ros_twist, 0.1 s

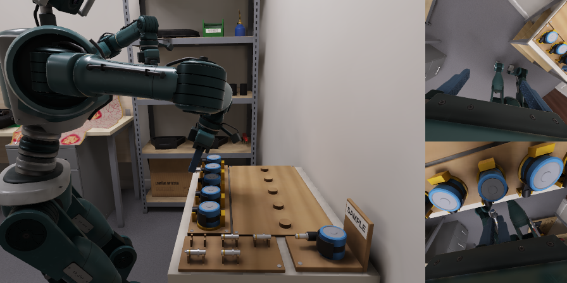R 358 -149 79, -35 16 -92, -42 -91 0, 9. L 331 217 301, 0 0 -100, 0 -100 0, 110. Base. Camera 104 -907 387, 37 89 -28, 92 -39 -2

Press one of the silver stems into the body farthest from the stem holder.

right_twist: {linear: {x: 0.070, y: 0.223, z: -0.007}, angular: {x: 0.00, y: 0.00, z: 0.00}}
right_gripper: {position: 0.000}
left_twist: {linear: {x: 0.000, y: 0.000, z: 0.000}, angular: {x: 0.00, y: 0.00, z: 0.00}}
left_gripper: {position: 0.110}
cmd_vel: {linear: {x: 0.000, y: 0.000}, angular: {z: 0.00}}
